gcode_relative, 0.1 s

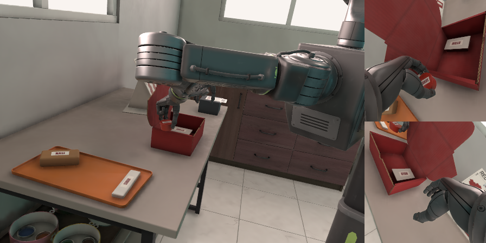R 597 -132 934, 0 0 -100, 52 85 0, 55, tips 13 6 105, 17 73 105, 3 73 105, -10 73 102, -23 73 92. L 488 189 924, -1 0 -100, -99 15 1, 40, tips 12 -12 105, 20 -63 105, 5 -65 106, -9 -36 47, -18 -35 43. Base. Camera -159 830 1261, 63 -70 -34, -70 -70 12

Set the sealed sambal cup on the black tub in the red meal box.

T1 G91 G1 X0.0 Y0.0 Z0.0 A0.0 B0.0 C0.0 S55.5
T2 G91 G1 X12.2 Y-19.9 Z0.0 A0.2 B0.1 C-2.4 S24.5
